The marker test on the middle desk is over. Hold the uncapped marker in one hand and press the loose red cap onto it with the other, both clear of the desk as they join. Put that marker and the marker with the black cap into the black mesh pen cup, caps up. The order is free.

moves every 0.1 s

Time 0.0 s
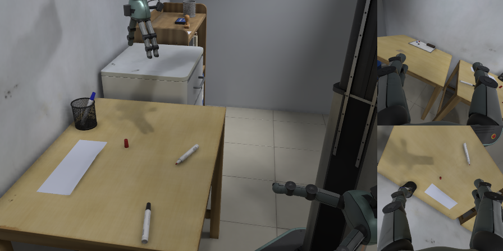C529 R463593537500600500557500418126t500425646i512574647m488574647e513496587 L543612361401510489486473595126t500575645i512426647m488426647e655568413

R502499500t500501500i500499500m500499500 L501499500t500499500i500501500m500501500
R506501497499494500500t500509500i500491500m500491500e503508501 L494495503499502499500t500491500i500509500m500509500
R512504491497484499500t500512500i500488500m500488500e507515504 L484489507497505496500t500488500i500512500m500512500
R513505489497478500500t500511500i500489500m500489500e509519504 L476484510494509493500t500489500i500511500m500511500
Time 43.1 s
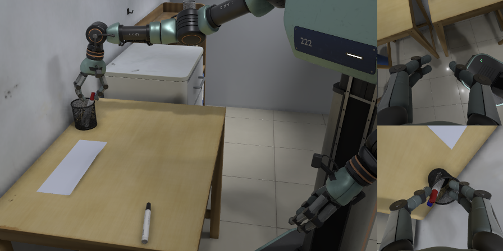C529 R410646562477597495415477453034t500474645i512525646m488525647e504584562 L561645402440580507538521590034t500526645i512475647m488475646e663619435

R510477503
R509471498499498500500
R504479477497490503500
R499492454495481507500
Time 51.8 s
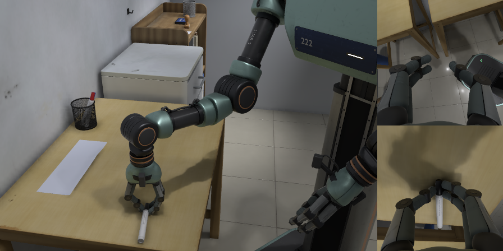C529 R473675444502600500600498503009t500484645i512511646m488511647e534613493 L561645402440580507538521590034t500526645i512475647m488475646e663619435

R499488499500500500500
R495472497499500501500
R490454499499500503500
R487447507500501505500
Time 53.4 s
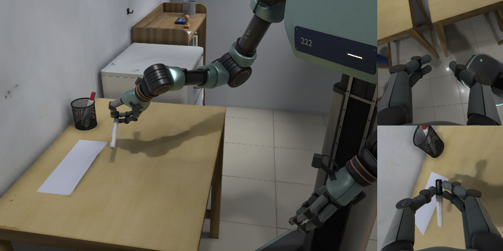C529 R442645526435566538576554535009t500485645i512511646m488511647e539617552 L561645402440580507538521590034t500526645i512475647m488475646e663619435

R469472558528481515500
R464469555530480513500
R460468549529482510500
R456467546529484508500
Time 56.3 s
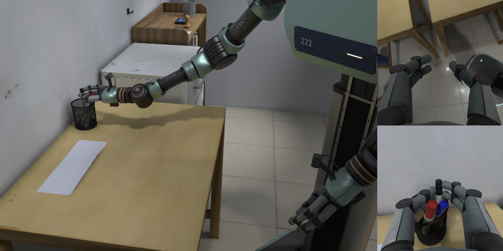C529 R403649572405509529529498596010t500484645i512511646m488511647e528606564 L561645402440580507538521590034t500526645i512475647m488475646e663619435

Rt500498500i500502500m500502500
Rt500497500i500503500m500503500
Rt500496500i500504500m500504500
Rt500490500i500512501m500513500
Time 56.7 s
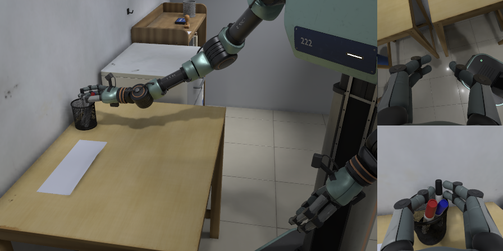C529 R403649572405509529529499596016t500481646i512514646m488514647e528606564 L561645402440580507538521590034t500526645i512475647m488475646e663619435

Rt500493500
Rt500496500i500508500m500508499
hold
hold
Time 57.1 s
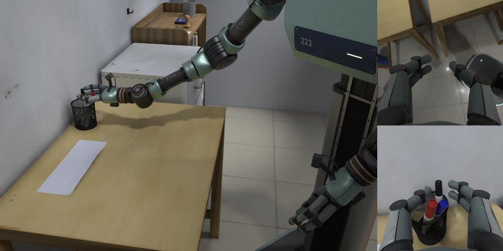C529 R403649572405509529529499596033t500474646i512524647m488524647e528606564 L561645402440580507538521590034t500526645i512475647m488475646e663619435

Ri500501500
hold
hold
hold
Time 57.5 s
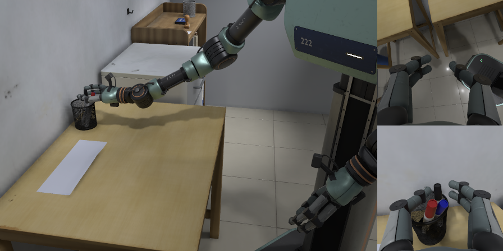C529 R403649572405509529529499596034t500474646i512525647m488525646e528606564 L561645402440580507538521590034t500526645i512475647m488475646e663619435

hold
R502498499
hold
hold
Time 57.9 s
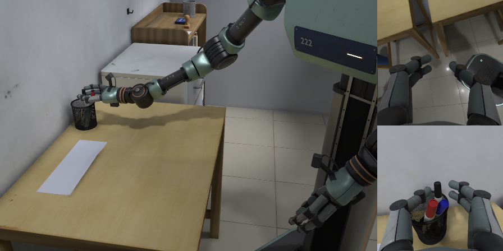C529 R403648572405509529529499596034t500474646i512525647m488525646e529606565 L561645402440580507538521590034t500526645i512475647m488475646e663619435

hold
hold
hold
hold
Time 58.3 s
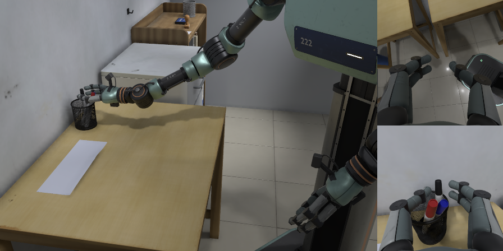C529 R403648572405509529529499596034t500474646i512525647m488525646e529606565 L561645402440580507538521590034t500526645i512475647m488475646e663619435

hold
hold
hold
hold
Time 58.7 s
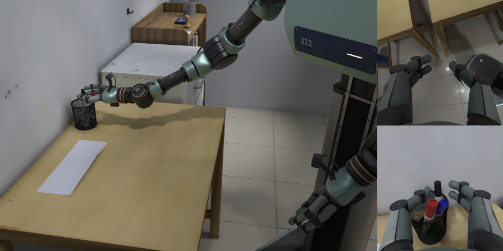C529 R403648572405509529529499596034t500474646i512525647m488525646e529606565 L561645402440580507538521590034t500526645i512475647m488475646e663619435

hold
hold
hold
hold
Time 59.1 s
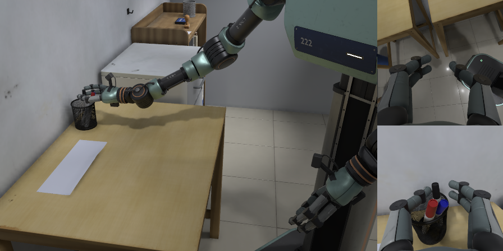C529 R403648572405509529529499596034t500474646i512525647m488525646e529606565 L561645402440580507538521590034t500526645i512475647m488475646e663619435

hold
hold
hold
hold
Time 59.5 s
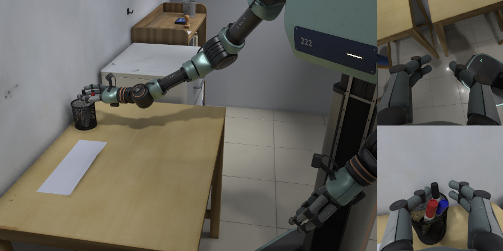C529 R403648572405509529529499596034t500474646i512525647m488525646e529606565 L561645402440580507538521590034t500526645i512475647m488475646e663619435

hold
hold
hold
hold
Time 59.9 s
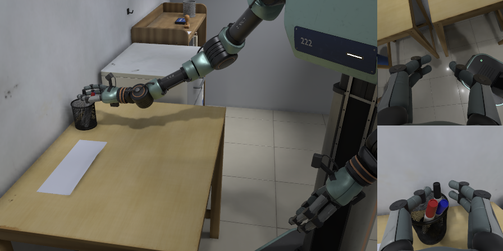C529 R403648572405509529529499596034t500474646i512525647m488525646e529606565 L561645402440580507538521590034t500526645i512475647m488475646e663619435

hold
hold
hold
hold
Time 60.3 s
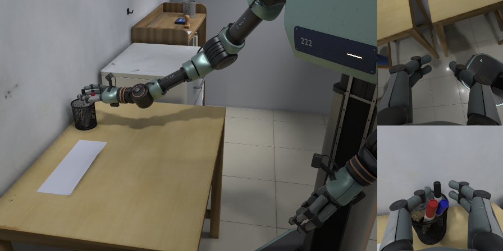C529 R403648572405509529529499596034t500474646i512525647m488525646e529606565 L561645402440580507538521590034t500526645i512475647m488475646e663619435

hold
hold
hold
hold
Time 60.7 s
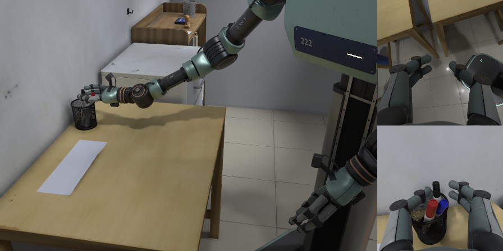C529 R403648572405509529529499596034t500474646i512525647m488525646e529606565 L561645402440580507538521590034t500526645i512475647m488475646e663619435

hold
hold
hold
hold
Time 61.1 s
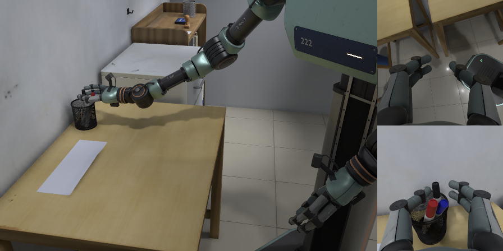C529 R403648572405509529529499596034t500474646i512525647m488525646e529606565 L561645402440580507538521590034t500526645i512475647m488475646e663619435

hold
hold
hold
hold
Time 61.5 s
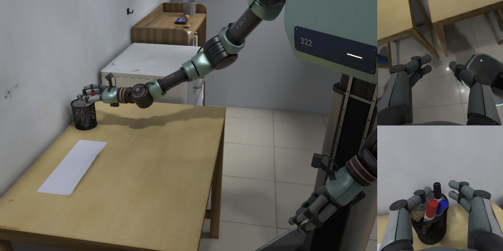C529 R403648572405509529529499596034t500474646i512525647m488525646e529606565 L561645402440580507538521590034t500526645i512475647m488475646e663619435

hold
hold
hold
hold
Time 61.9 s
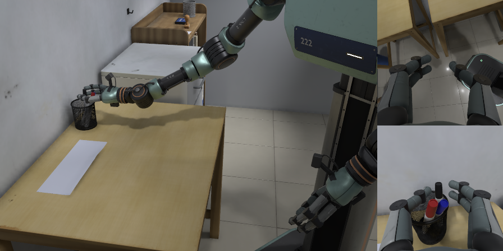C529 R403648572405509529529499596034t500474646i512525647m488525646e529606565 L561645402440580507538521590034t500526645i512475647m488475646e663619435

hold
hold
hold
hold
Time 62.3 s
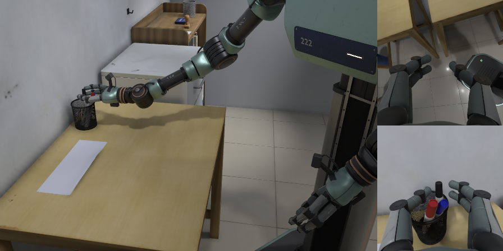C529 R403648572405509529529499596034t500474646i512525647m488525646e529606565 L561645402440580507538521590034t500526645i512475647m488475646e663619435

hold
hold
hold
hold
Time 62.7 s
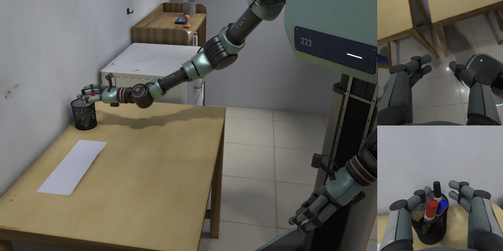C529 R403648572405509529529499596034t500474646i512525647m488525646e529606565 L561645402440580507538521590034t500526645i512475647m488475646e663619435

hold
hold
hold
hold
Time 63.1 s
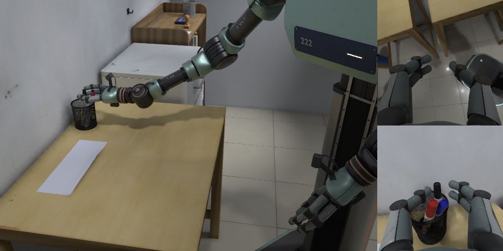C529 R403648572405509529529499596034t500474646i512525647m488525646e529606565 L561645402440580507538521590034t500526645i512475647m488475646e663619435

hold
hold
R504484499
R508471497
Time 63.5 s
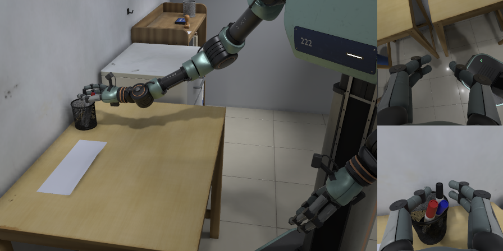C529 R403646572405509529529499596034t500474646i512525647m488525646e529605567 L561645402440580507538521590034t500526645i512475647m488475646e663619435

R516466493
R524467488500500499500t500496500i500504500m500504500
R531475483498501496500t500488500i500513500m500513500
R536486479497502492500t500488500i500513500
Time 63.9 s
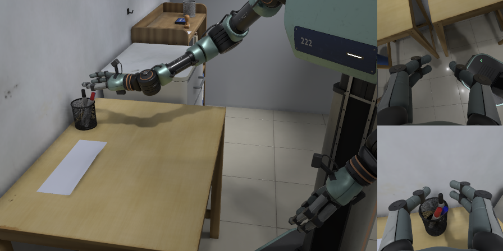C529 R413634567405512529529499596042t500470646i512529647m488529646e534595581 L561645402440580507538521590034t500526645i512475647m488475646e663619435

R538493477497502490500t500491500
R538496477497502490500
R533498481498501492500
R526498485499501494500
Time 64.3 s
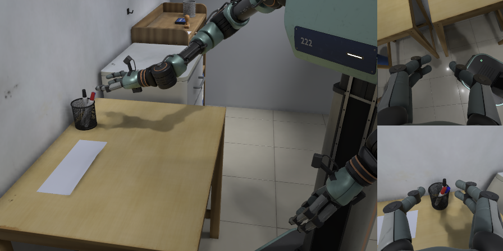C529 R428633558408526530531498595059t500461646i512538647m488537646e535585589 L561645402440580507538521590034t500526645i512475647m488475646e663619435

R515498492499501497500
hold
hold
R500499500
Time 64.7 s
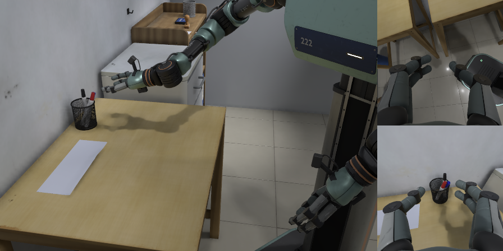C529 R432633556409529531532498595059t500461646i512538647m488537646e535583590 L561645402440580507538521590034t500526645i512475647m488475646e663619435

hold
hold
hold
hold
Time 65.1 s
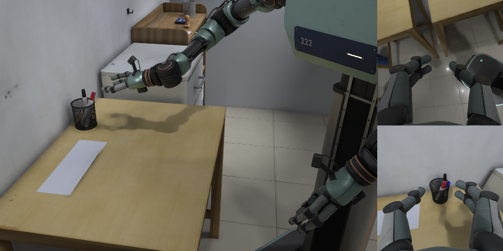C529 R432633556409529531532498595059t500461646i512538647m488537646e535584590 L561645402440580507538521590034t500526645i512475647m488475646e663619435

hold
hold
hold
hold
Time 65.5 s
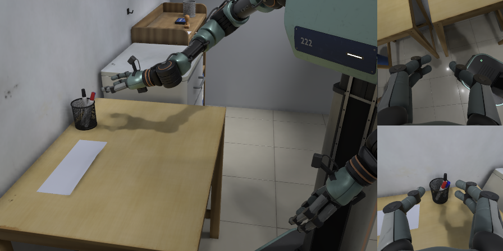C529 R432633556409529531532498595059t500461646i512538647m488537646e535584590 L561645402440580507538521590034t500526645i512475647m488475646e663619435

hold
hold
hold
hold
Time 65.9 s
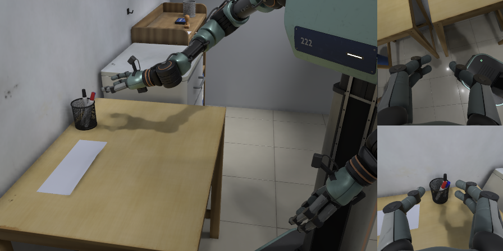C529 R432633556409529531532498595059t500461646i512538647m488537646e535584590 L561645402440580507538521590034t500526645i512475647m488475646e663619435

hold
hold
hold
hold
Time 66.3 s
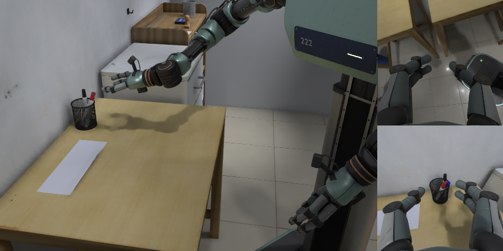C529 R432633556409529531532498595059t500461646i512538647m488537646e535584590 L561645402440580507538521590034t500526645i512475647m488475646e663619435

hold
hold
hold
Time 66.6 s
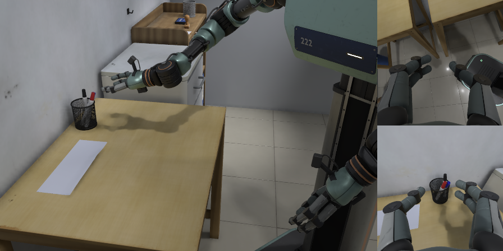C529 R432633556409529531532498595059t500461646i512538647m488537646e535584590 L561645402440580507538521590034t500526645i512475647m488475646e663619435

hold
hold
hold
hold
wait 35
done
